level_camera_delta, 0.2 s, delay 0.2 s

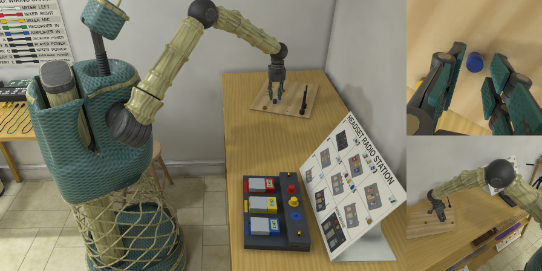R 331 842 1558, 0 100 -1, 100 0 -5, 30. Base. Camera 901, -3 57 82, 100 5 0

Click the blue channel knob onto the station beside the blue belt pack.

R502520499 B500500500
